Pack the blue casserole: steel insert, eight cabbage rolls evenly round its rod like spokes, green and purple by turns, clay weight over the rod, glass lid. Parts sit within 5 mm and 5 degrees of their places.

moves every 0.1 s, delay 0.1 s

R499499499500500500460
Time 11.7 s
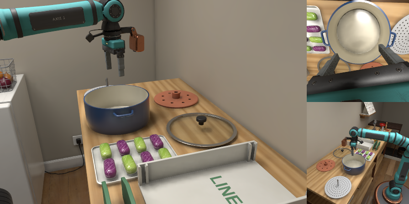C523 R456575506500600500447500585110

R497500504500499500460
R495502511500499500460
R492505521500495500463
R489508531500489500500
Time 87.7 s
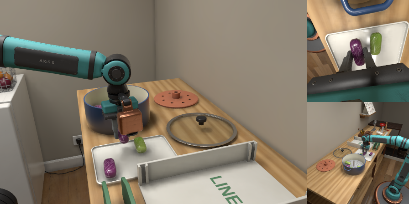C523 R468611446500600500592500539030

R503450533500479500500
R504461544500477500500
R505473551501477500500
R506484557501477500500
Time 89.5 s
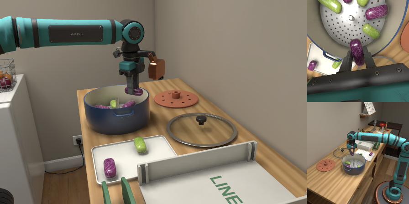C523 R474593497500600500546500589030

R499513500
R500526500
R500536499
R500546499
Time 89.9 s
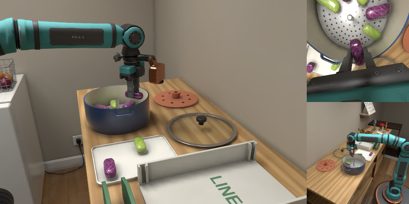C523 R475598497500600500546500589030

R499550499
R499547500
R499539500
R499528500
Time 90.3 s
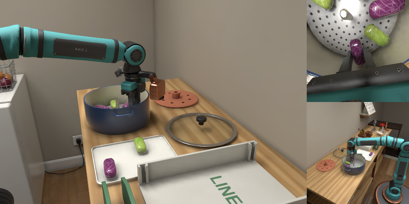C523 R475614497500600500546500589030

R499519499
R499511499
hold
hold
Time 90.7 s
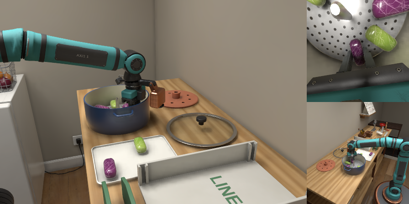C523 R475621496500600500546500589030

hold
R499500500500500500514
hold
hold
hold
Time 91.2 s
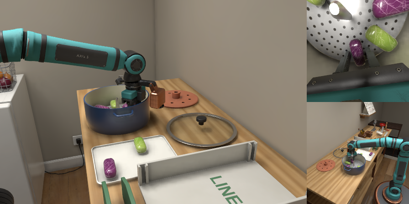C523 R475621496500600500546500589044

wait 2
R499490500
R499480500
R499463500500501500500
R500450499500504500500
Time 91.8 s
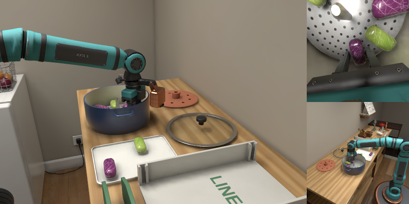C523 R475619497500600500546500589044

R500439496500510499500
R501437489500517498500
R504449471499522498500
R507466452498524498500
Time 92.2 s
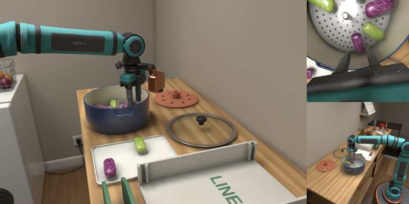C523 R475602496501600500554500584044

R509484437498525498500
R510494431498525498500
R509501429498525498500
R510507429497525499500
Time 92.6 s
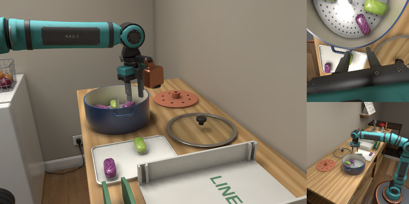C523 R478594478503600498575499566044

R509519434497525499500
R508533441497525499500
R505545455497522499500
R503551469497518499500
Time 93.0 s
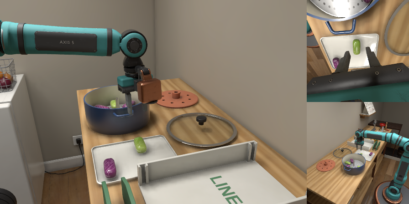C523 R481598457503600495591500542044

R501547483498512499500
R500537492
R499521497
R499510499
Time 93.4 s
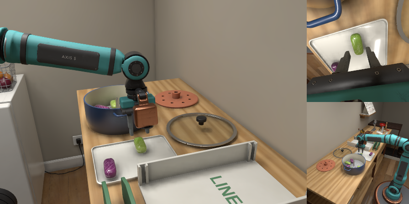C523 R482614449502600492597500526044

hold
hold
hold
hold
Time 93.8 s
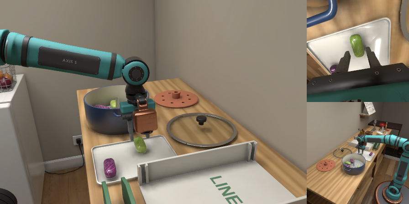C523 R482617448503600492597500526044

hold
hold
R499498501
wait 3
R498505500
R498511500
R498517500
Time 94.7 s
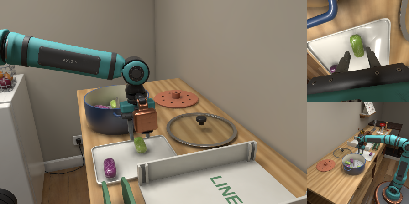C523 R482617448503600492597500526044

R499519500500501500497
R499517500500501500496
R499514500500500500497
R499508500500500500500
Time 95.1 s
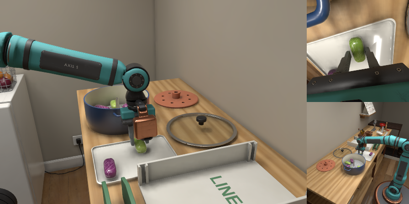C523 R482623448502600492597500525040

R499503500500500500497
hold
hold
R499500501500500500497
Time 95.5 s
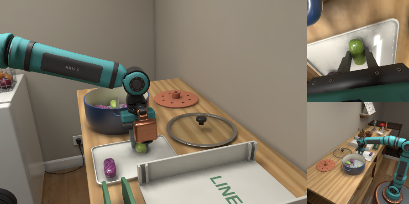C523 R482625448502600492597500525036

hold
hold
hold
R499499500500500500497
R498499500500500500496
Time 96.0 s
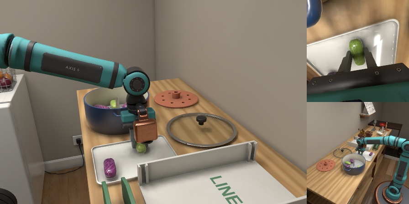C523 R482625449502600492597500525033

R499499500500500500508
hold
R499499500500500500508
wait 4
R499492500
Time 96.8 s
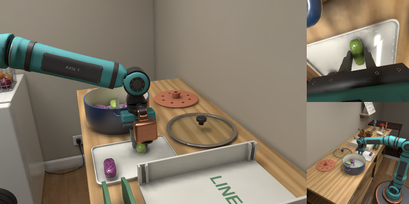C523 R482625449502600492597500525030

R499484500
R499470500
R498459500
R497448502
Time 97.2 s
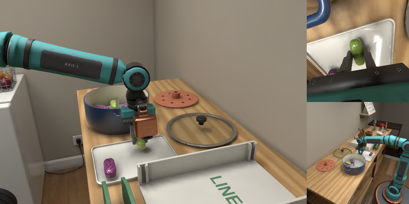C523 R482620449502600492597500525030

R495441507500499500500
R490443518
R484449529500498500500
R477462541500498500500
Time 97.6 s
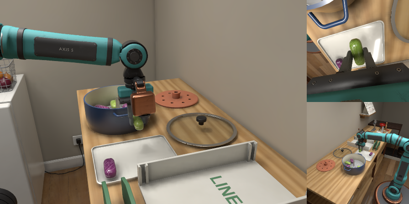C523 R480602452502600492597500526030

R472473549500498500500
R470484555500498500500
R469492556
R470497553501498500500
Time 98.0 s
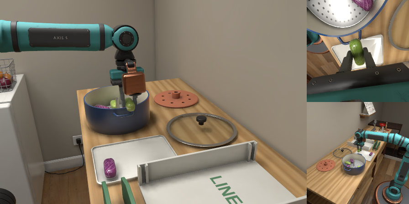C523 R472593468503600491596500528030

R473499548
R478499538
R484499528
R490499516
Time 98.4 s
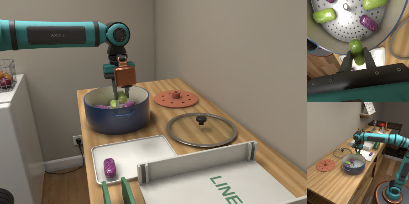C523 R464593483503600491596500530030

hold
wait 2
R499499500
hold
R499503500
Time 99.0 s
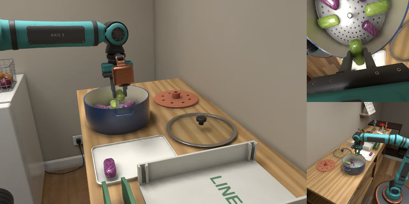C523 R462593486503600492596500530030

R499509500
R499519500
R499531499
R499541499
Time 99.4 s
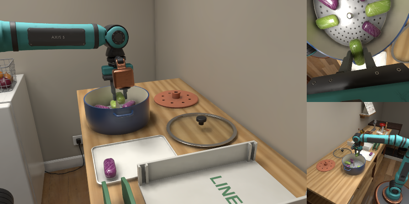C523 R462597486503600492596500530030

R499549499
R499549499
R499544499
R499533499
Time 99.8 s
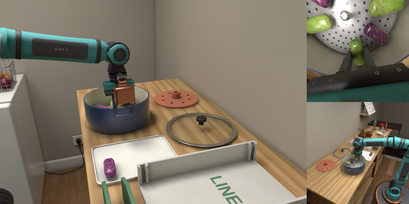C523 R462613486502600492596500530030

R499524500
R499514500
hold
hold
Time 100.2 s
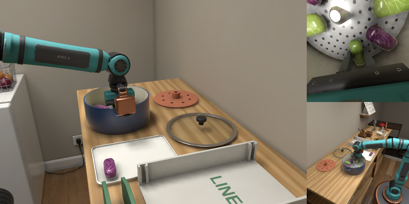C523 R462621486503600492596500530030

hold
hold
R499499500500500500513
hold
hold
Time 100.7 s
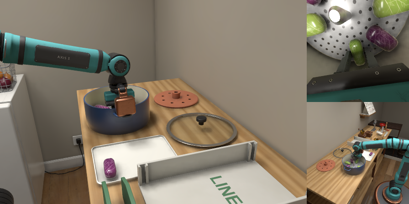C523 R462621486503600492596500530043

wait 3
R500491500
R500481500
R499466500
R499453499
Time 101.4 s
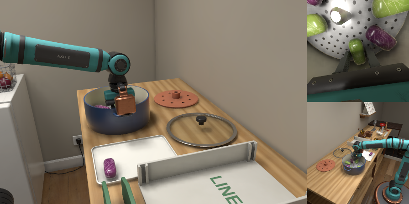C523 R462619486503600492596500530043

R499441499
R499436495
R499445480500501500500
R498460461
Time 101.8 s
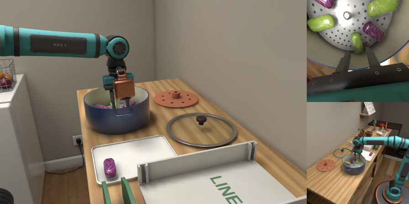C523 R462602486503600492596500530043

R498477444
R498489434500501500500
R498496430499502500500
R498499429
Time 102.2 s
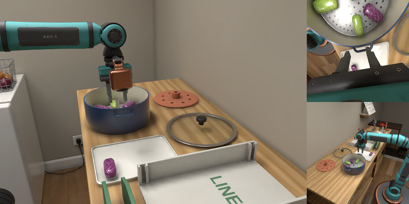C523 R462592471502600492596500529043

R497502428
R497505428499501500500
R497510429
R498516431499502500500
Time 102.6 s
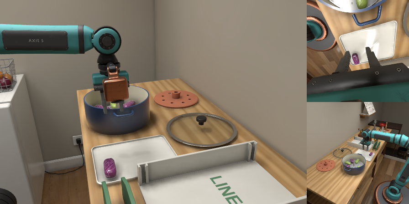C523 R461592447502600492596500527043

R498526435
R498534441
R498543452499501500500
R498547465
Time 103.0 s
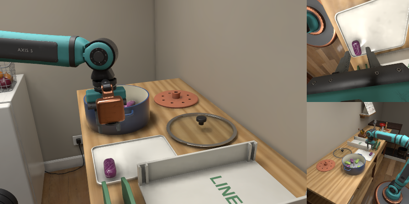C523 R461600426502600492597500526043

R498543479
R498534489
R498520496
hold
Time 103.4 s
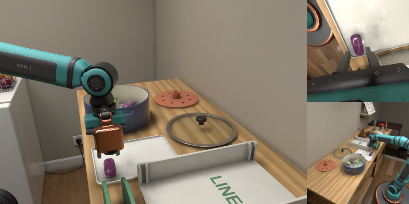C523 R461614417501600492597501525043

hold
hold
hold
R499505499
R499511499
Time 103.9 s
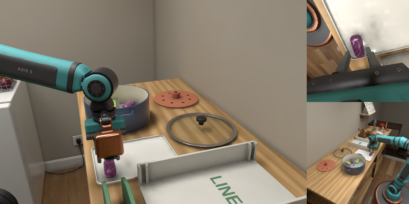C523 R460616417502600491597501525043

R499517499
R499519499500499499497
R499518500
R499514500500499500497
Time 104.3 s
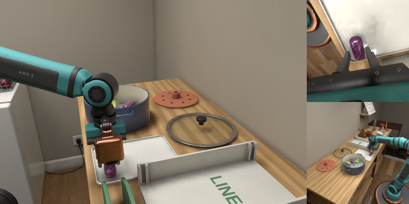C523 R461621416502600491597500525040

R499508500500500500500
R499504500500500500497
hold
hold
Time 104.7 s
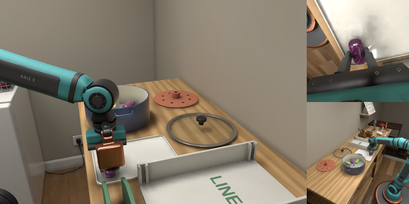C523 R461625416502600491597500526036

R499500500500500500497
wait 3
R499500500500500500497
R499500500500500500496
R499500500500500500508
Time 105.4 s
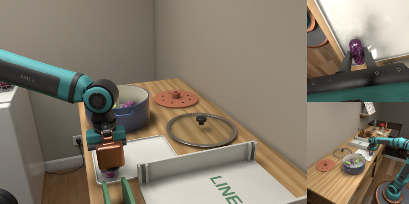C523 R461625416502600491597500526032

hold
R499500500500500500508
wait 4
R499492500
R499483500
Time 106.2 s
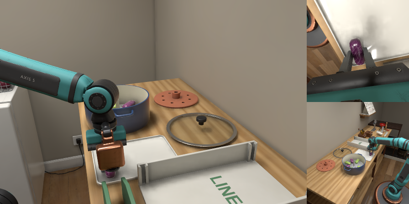C523 R461625416502600491597500526030

R499469502
R497458506500501500500
R496448515500505500500
R493445524500510500500
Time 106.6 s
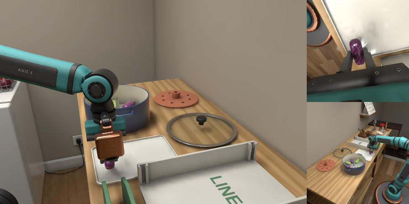C523 R460616417502600491597500525030

R491448536500515500500
R489455546501518500500
R487465555501520500500
R486473560501520500500
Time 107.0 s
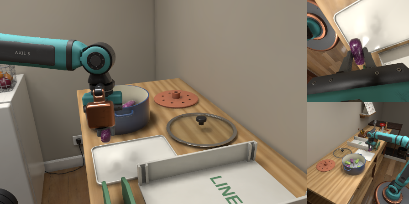C523 R458599429501600491600500509030

R485482563501521500500
R485488565501521500500
R485493566501521500500
R485496567501520500500
